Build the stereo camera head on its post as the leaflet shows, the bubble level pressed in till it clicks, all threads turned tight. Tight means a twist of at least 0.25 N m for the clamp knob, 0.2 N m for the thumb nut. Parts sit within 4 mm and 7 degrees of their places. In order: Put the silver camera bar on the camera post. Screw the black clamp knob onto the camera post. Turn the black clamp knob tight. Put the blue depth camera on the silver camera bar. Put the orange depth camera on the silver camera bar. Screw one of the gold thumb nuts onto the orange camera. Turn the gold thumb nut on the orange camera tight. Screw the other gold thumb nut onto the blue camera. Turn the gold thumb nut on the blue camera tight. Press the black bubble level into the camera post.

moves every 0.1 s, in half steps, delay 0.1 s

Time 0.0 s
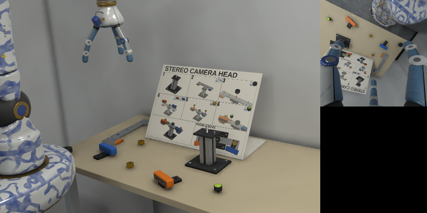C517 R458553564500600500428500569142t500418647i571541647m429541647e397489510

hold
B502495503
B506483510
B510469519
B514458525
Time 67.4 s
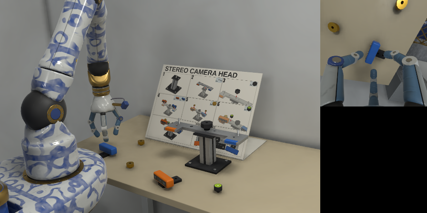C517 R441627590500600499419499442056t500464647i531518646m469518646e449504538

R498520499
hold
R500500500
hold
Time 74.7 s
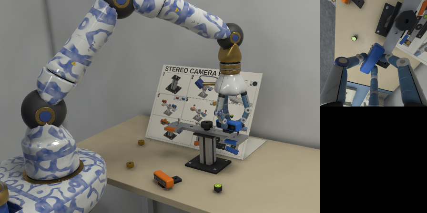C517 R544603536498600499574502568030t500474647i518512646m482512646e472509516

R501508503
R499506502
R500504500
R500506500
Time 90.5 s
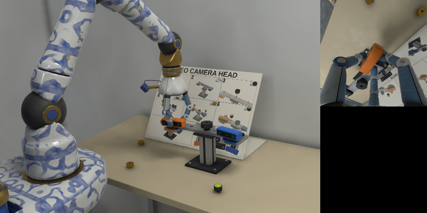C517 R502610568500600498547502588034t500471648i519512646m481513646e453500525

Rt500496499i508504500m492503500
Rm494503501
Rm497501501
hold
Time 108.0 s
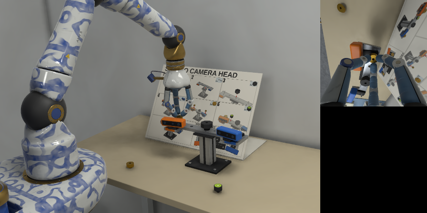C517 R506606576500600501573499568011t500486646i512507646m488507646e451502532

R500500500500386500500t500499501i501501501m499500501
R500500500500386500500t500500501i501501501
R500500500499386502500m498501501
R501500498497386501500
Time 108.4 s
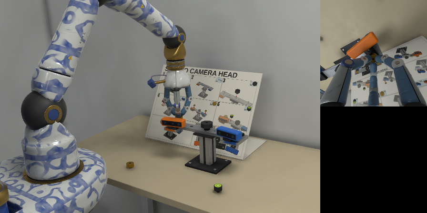C517 R506606576500600501507499600011t500486647i511507646m489506647e454502529

R501500498500384500500
R500500500500386500500
R500500500500386500500
R500500500500386500500
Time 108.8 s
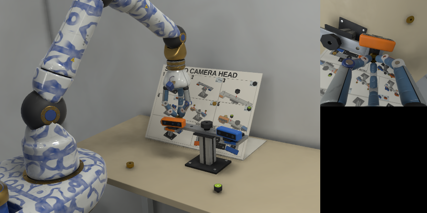C517 R506606576499600500422499563012t500486647i512507647m488507647e458502525

R500500500499384502500
R500500500499384502500
R500502500500384500500
R498500499500386500500
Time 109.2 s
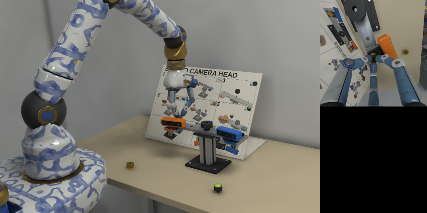C517 R506606576499600499402499482012t500486647i512507647m488507647e462503522

R498500499500392500500i501499500
R500502500500412500500e528512471
R500504500499438502500e547522457
R503510499500468500500e542522465
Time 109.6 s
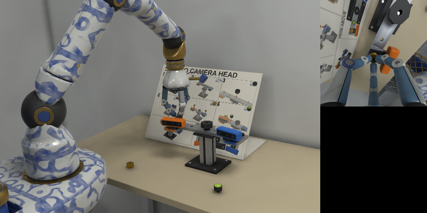C517 R506606576500600499438499422011t500486647i511507646m488507647e466505517

R502516501500496500500e526516481
R499514502500526500500t500499500e513510494
R500514500502552501500i503499502
R500514500502582501500
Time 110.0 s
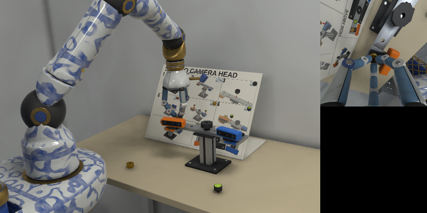C517 R506606576501600499435500424011t500487646i511507645m488507646e472508512

R502514501502606501500t500499500
R502514501500618500500t500499500i503500503e476490530
R502514501500620500500
R502514501500618500500i504501503
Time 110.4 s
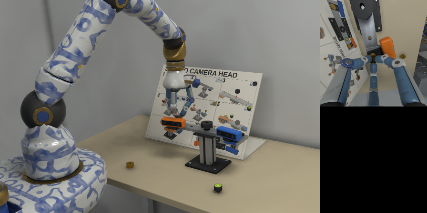C517 R506607576500600499401500489011t500486646i511506645m488507646e468506516

R502514501500618500500i504502504
R502512501501618498500t500499501i505502504
R503512499501618498500i505503504
R503512499501618498500i506503504
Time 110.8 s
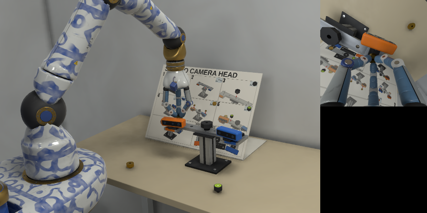C517 R506607576499600500427499568011t500486646i510505645m487507647e463504521

R503514499500618500500i506504504
R503514499500618500500i507504505
R503512499500618500500
R501512498500620500500m501499500
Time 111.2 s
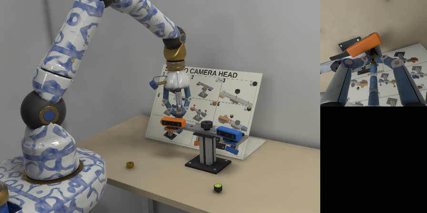C517 R506607576499600501503499600011t500486647i510505645m487507647e459503524

R501512498501618498500i508505505
R501514498501618498500i509505505
R501514498500618500500i509506505
R498512499499618502500i510506505
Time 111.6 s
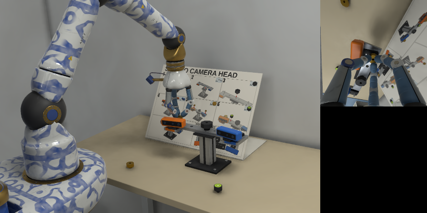C517 R506607576501600502577498563011t500486647i510505646m488508647e455502528

R498512499499618502500i510507505m501499499
R498512499498620499500
R500512500498618499500t500501500i511507506m501498499
R499512502499618502500
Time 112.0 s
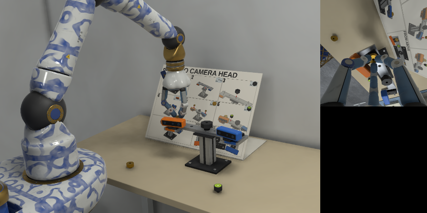C517 R506607576501600501599499483012t500485647i511506646m488508647e452502532

R499512502499618502500m501498499
R499512502500620500500i512507506
R499512502500618500500
R499512502500618500500m502497499
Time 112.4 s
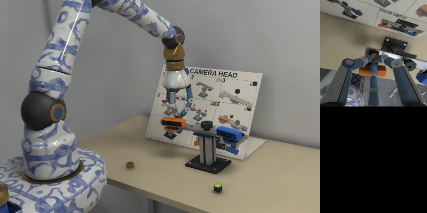C517 R506607576501600500552499415011t500486647i511507646m487508647e448503536

R499514502500618500500i512507505
R499514502502620501500
R499514502501620503500i512507505
R502512501501618503500i512507505
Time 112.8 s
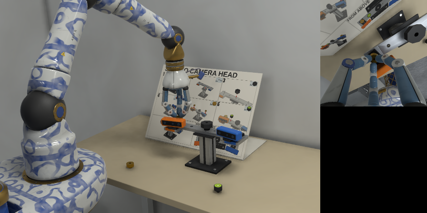C517 R506607576501600499469500405012t500486647i512507646m488506647e445504541

R502512501502612501500
R500512500500592500500e480518535
R499512502500566500500e475524543
R501510503500536500500m502500499e482518531
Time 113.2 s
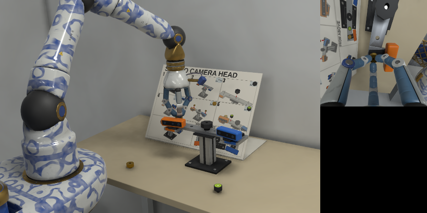C517 R506607576500600499417499444011t500486647i512506646m488506647e441507547

Ri511509506m501500499e493508515
R500510500502504501500i510509506m500501500
hold
Rt500498500i512510506m499502500
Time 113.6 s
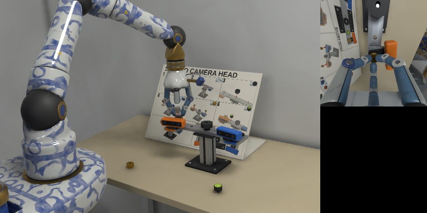C517 R506607576499600499410499457012t500486647i513506646m488506646e439509550

R500502500
R500496500500496500500i512511506m498501501e493500503
R498498499500476500500e489504510
R498498499503450499500i501501499m499500500
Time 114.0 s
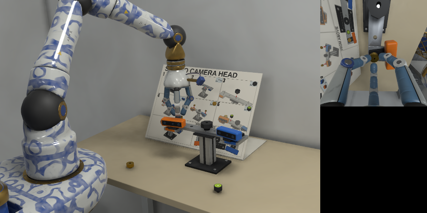C517 R506607576499600499411499454020t500484647i520513651m487508647e438509551

R501500498500420500500i499499498
R502500497500398500500i497497498
R500500500500388500500i495496497
R499498502500386500500i495496497
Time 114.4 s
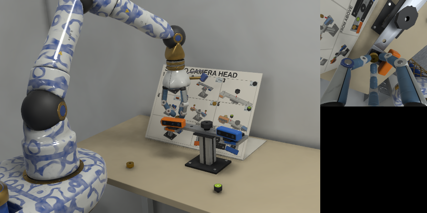C517 R506607576500600499447499415020t500484647i519512649m486508647e440507548

R500498500500386500500i496497498
R502500501500386500500
R500500500500384500500
R500500500500384500500
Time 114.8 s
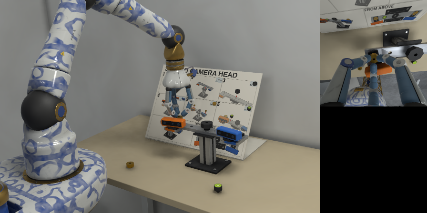C517 R506607576501600499539499408016t500484647i514508647m486508646e443504543

R501500498499386502500
R501500498499386502500
R500500500500386500500
R500500500500386500500
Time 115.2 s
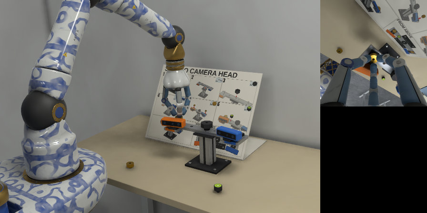C517 R506607576501600500595499468016t500484647i514508647m486508646e447503538

R500500500499384502500
R500500500499384502500t500501500
R500500500499384502500t500504498i495497498m504497498
R501500498500386500500t500501500i498499500m502499500
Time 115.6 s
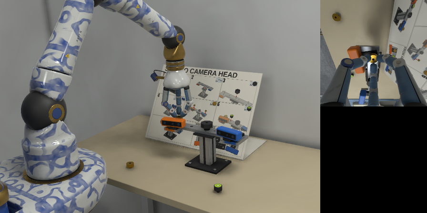C517 R506607576501600500586499551015t500485647i514508647m486508646e450502533

R500500500500386500500t500503499i497498499m504498499
R500500500499386502500t500505498i494496497m506497497
R500500500499386502500t500499501i501500501m499501501
R501502498500386500500t500497501
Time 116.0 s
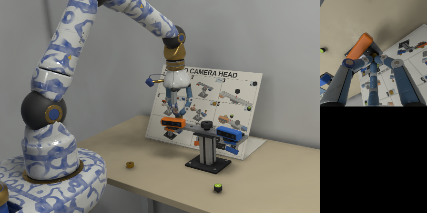C517 R506606576500600501518499598004t500490645i508505645m492505644e454502529

R500500500500386500500i504502502
R500500500499384502500
R500500500499384502500
R500500500500386500500
